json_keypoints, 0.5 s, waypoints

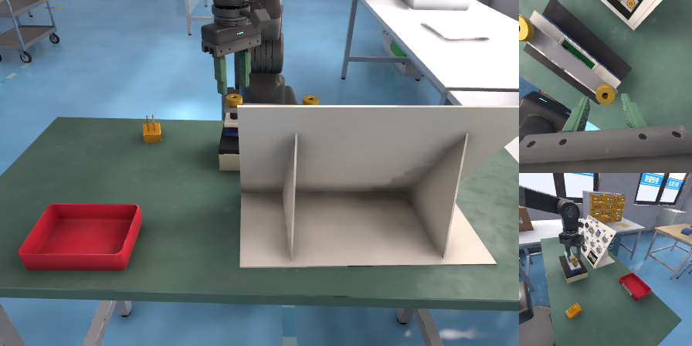R 449 -101 174, 1 1 -100, 62 -78 0, 48. Base. Camera 1195 -120 485, -81 8 -58, 9 100 1
{"arm": {"points": [447.8, -101.6, 293.5, 427.2, -74.0, 173.6, 469.8, -127.4, 173.4]}, "base": [0.0, 0.0, 0.000]}

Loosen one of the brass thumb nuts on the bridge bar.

{"arm": {"points": [448.5, -100.8, 264.6, 427.5, -74.1, 144.6, 470.0, -127.5, 144.7]}, "base": [0.0, -0.1, 0.000]}
